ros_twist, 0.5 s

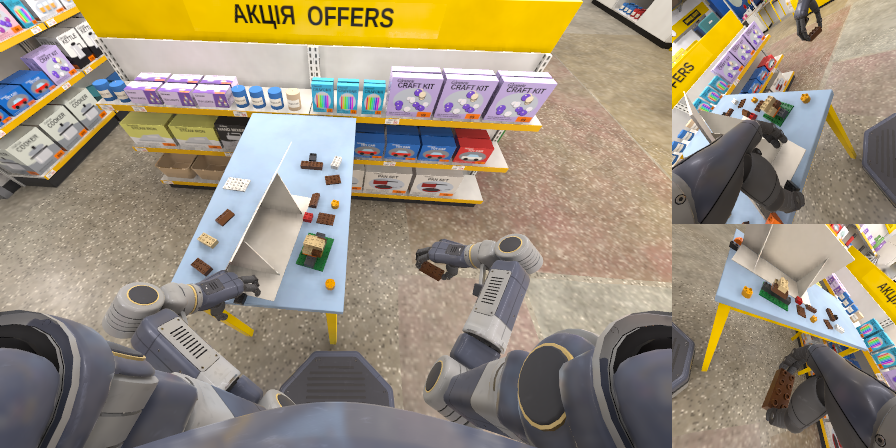R 391 -283 844, 1 -1 -100, 57 82 0, 57, tips 15 11 125, 24 83 125, 7 84 125, -10 43 56, -22 42 51. L 280 242 893, 0 0 -100, -71 70 0, 75, tips 15 -1 124, 24 -92 125, 7 -92 125, -10 -40 66, -21 -39 59. Base. Head 0 56. Camera 103 -1 1513, 56 0 -83, 0 -100 0

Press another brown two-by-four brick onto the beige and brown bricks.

right_twist: {linear: {x: 0.000, y: 0.000, z: 0.000}, angular: {x: 0.00, y: 0.00, z: 0.00}}
right_gripper: {position: 0.043}
right_thumb: {thumb_x: 0.000, thumb_y: 0.000, thumb_z: 0.000}
right_index: {index_x: 0.000, index_y: 0.000, index_z: 0.000}
right_middle: {middle_x: 0.000, middle_y: 0.000, middle_z: 0.000}
right_ring: {ring_x: 0.000, ring_y: 0.000, ring_z: 0.000}
right_little: {little_x: 0.000, little_y: 0.000, little_z: 0.000}
left_twist: {linear: {x: 0.000, y: 0.000, z: 0.000}, angular: {x: 0.00, y: 0.00, z: 0.00}}
left_gripper: {position: 0.075}
left_thumb: {thumb_x: 0.000, thumb_y: 0.000, thumb_z: 0.000}
left_index: {index_x: 0.000, index_y: 0.000, index_z: 0.000}
left_middle: {middle_x: 0.000, middle_y: 0.000, middle_z: 0.000}
left_ring: {ring_x: 0.000, ring_y: 0.000, ring_z: 0.000}
left_little: {little_x: 0.000, little_y: 0.000, little_z: 0.000}
cmd_vel: {linear: {x: 0.000, y: 0.023}, angular: {z: -0.051}}
head: {pan: 0.00, tilt: 0.00}
